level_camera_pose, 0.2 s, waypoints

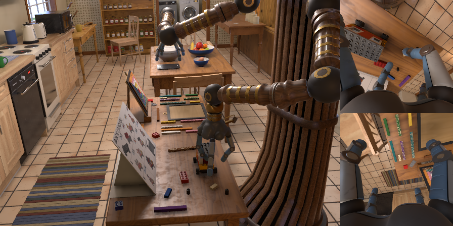R -18 523 2236, 0 100 0, -83 0 -56, 195, tips 0 -110 179, 109 0 179, 0 109 179, -109 0 179. L 155 716 1187, 0 100 1, 97 0 -23, 46, tips 0 38 179, 146 0 157, 0 -27 179, -144 0 160. Base. Camera 1598, -2 39 92, 100 4 0
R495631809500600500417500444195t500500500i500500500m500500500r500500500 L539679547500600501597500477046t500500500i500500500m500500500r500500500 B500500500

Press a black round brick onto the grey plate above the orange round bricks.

L539680545500600500597500474032t500489500m500503500r498500498
